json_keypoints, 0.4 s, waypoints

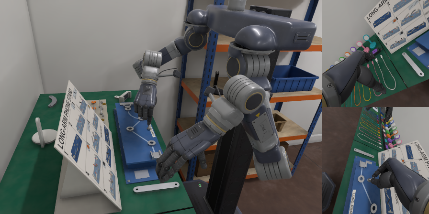R 351 70 149, 0 0 -100, 37 93 0, 0, tips 14 38 125, 16 54 126, 6 44 68, -10 41 61, -21 40 55. L 338 399 207, 0 0 -100, -100 0 0, 96, tips 15 12 123, 21 -106 124, 4 -106 125, -13 -107 122, -28 -104 102. Base. Camera 528 809 613, -25 -85 -47, -97 25 6
{"right": {"points": [351.5, 69.9, 269.0, 347.5, 60.7, 149.0, 355.0, 79.3, 149.0], "thumb": [14.4, 38.2, 125.1], "index": [16.1, 54.1, 126.3], "middle": [6.3, 43.7, 68.4], "ring": [-9.7, 40.6, 61.4], "little": [-21.2, 40.2, 55.2]}, "left": {"points": [337.8, 398.8, 326.9, 279.5, 398.9, 207.0, 395.5, 399.2, 206.7], "thumb": [15.1, 12.0, 123.1], "index": [21.1, -105.7, 124.2], "middle": [4.0, -106.2, 125.3], "ring": [-12.5, -106.9, 121.5], "little": [-28.1, -104.4, 102.2]}, "base": [0.0, 0.0, 0.000]}

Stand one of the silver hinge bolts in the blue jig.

{"right": {"points": [340.5, 83.3, 264.4, 336.9, 73.7, 144.4, 343.8, 92.5, 144.3], "thumb": [17.4, 45.2, 123.0], "index": [17.0, 47.2, 124.3], "middle": [6.3, 43.7, 69.1], "ring": [-9.7, 41.6, 60.4], "little": [-20.9, 40.2, 55.0]}, "left": {"points": [337.8, 398.6, 326.9, 279.5, 398.7, 207.1, 395.5, 399.0, 206.8]}, "base": [0.0, 0.2, 0.000]}
